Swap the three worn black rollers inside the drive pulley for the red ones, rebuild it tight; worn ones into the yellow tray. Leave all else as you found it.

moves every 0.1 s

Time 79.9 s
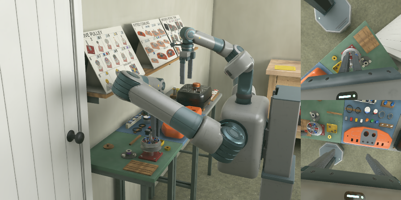C518 R555619712500600500540500592128e629585735 L511671635500600500420500439011e481582556

L509520511500480500500
L504524504
L501519500
L501511499
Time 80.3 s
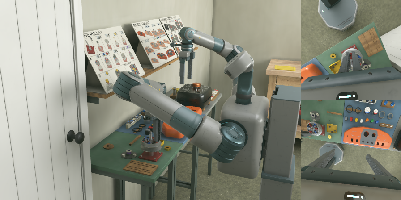C518 R555619712500600500540500592128e629585734 L512678637500600500428500430011e482584562

hold
hold
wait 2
L500500499
L500502499
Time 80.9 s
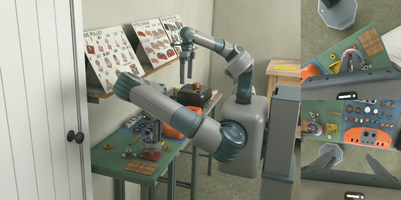C518 R555619712500600500540500592128e629585735 L512678637500600500428500430011e482585562

L500504499
L500506499
L500505499
hold
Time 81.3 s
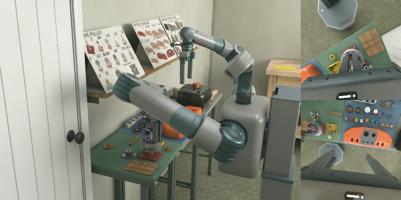C518 R555619712500600500540500592128e629585734 L512680637500600500428500430011e482586562

hold
hold
L500500499501500500510
L500500499501500500507
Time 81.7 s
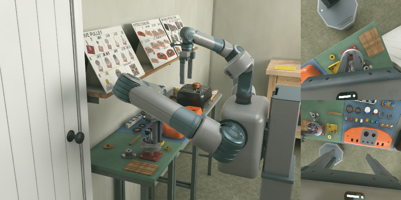C518 R555619712500600500540500592128e629585735 L512681637500600500428500430019e482586562

Le501498501
L501499499
hold
hold
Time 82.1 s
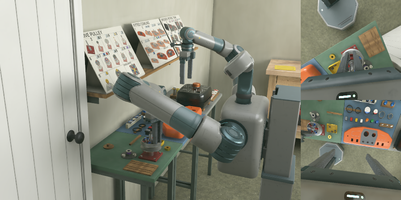C518 R555619712500600500540500592128e629585735 L512681637500600500428500431018e482585562

hold
L500487498
L499474498500502501505
L496462494501514503500
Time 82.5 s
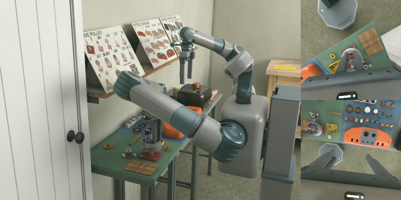C518 R555619712500600500540500592128e629585735 L512676637500600500427500431023e482584562

L493459490501530506507
L487470485501547510500
L483485483500559512509
L479501484498566513500e490510482
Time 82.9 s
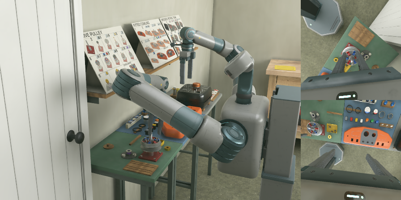C518 R555619712500600500540500592128e629585735 L508668633490599504403492475039e482580555

L475511488496568513514
L471517495493569513500
L467521503491568511519
L463525513490566508500e487532504
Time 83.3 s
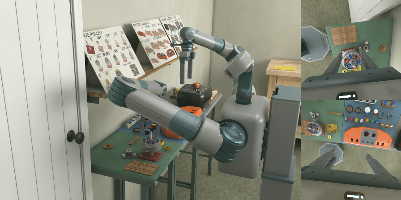C518 R555619712500600500540500592128e629585735 L498673632482598508415480549072e478587551

L459529521489562504500e488535509
L456531527489558502518e490537515
L456532529489556501500e492538520
L457532530490554501510
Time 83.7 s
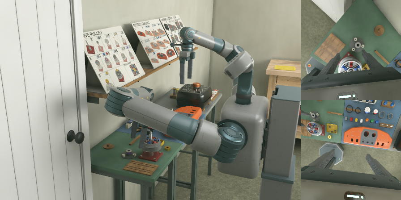C518 R555619712500600500540500592128e629585735 L484683641485599506463488592100e474598555

L461533528492549500500
L468532523494540500500
L479524515496526500500
L490515507499514501500
